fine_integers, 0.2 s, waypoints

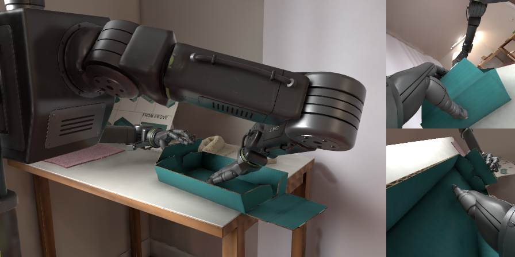R 420 -223 727, 11 2 -99, 26 97 5, 24, tips 46 87 62, 22 120 82, 4 128 86, -15 122 82, -33 103 71. L 463 -40 808, -19 -79 -58, 13 57 -81, 81, tips 13 9 103, 18 -89 104, 3 -90 105, -11 -90 102, -24 -88 86. Base. Camera -332 -597 1082, 82 53 -20, 54 -84 -1
42042,-22326,72695,3969,30101,539,2434,4649,8718,6229,2232,11982,8249,362,12841,8601,-1481,12200,8189,-3324,10344,7122,46285,-4038,80770,-3111,-26858,13805,8060,1293,946,10287,1757,-8899,10426,312,-8973,10529,-1054,-8996,10223,-2363,-8795,8570,0,0,0

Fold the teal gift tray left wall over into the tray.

41891,-22682,71935,3945,30315,-55,1000,4651,8712,6236,2363,12393,7522,559,10707,10269,-1477,12230,8220,-3318,10342,7126,46330,-4136,80734,-3102,-26839,13823,6909,1294,545,10287,1749,-8896,10436,312,-8873,10529,-1044,-8960,10227,-2363,-8695,8570,-22,2,-1
